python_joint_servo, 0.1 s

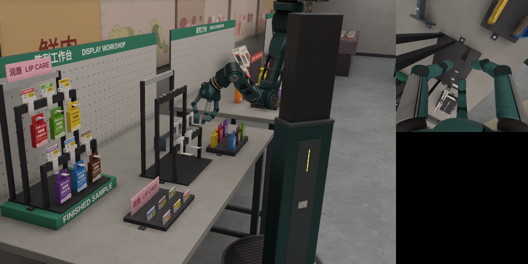R joints -109 12 118 -47 -97 -130, 51 398 191, 12 20 -97, -75 -63 -22, 44, tips 0 -30 153, 26 15 152, -26 15 152. Torso joints 803. Base. Camera -1509 1091 700, 87 -37 -32, -39 -92 3
arm.servo_j([-1.911, 0.205, 2.055, -0.820, -1.702, -2.264])
arm.gripper.move(0.044)
arm.move_thumb(0.000, -0.030, 0.153)
arm.move_index(0.026, 0.015, 0.152)
arm.move_middle(-0.026, 0.015, 0.152)
torso.move(0.803)
base.move(0.000, 0.000, 0.000)

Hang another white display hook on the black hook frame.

arm.servo_j([-1.776, 0.130, 2.118, -0.758, -1.629, -2.339])
